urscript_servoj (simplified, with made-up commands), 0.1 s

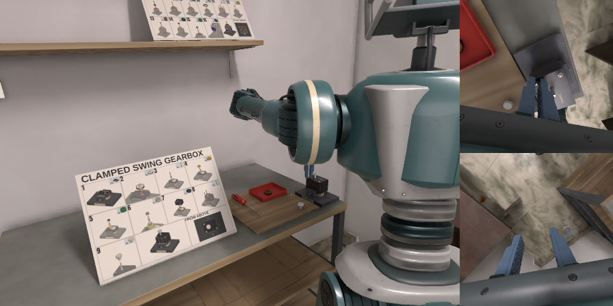R joints 115 54 -122 120 -83 73 -120, 390 -228 180, -1 0 -100, -2 100 0, 40. L joints 93 26 -111 90 -87 70 60, 484 105 97, 0 0 -100, -5 -100 0, 6. Torso joints 486. Base. Camera -549 346 530, 95 6 -30, 5 -100 -6
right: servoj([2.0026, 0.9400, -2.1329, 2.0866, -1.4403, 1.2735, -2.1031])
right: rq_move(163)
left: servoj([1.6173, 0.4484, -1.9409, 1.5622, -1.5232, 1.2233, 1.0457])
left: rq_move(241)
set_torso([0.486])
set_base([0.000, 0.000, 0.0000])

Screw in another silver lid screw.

right: servoj([1.9994, 0.9392, -2.1345, 2.0853, -1.4432, 1.2704, -2.1033])
left: servoj([1.6076, 0.4527, -1.9316, 1.5661, -1.5412, 1.2208, 0.5460])
left: rq_move(247)
set_torso([0.487])
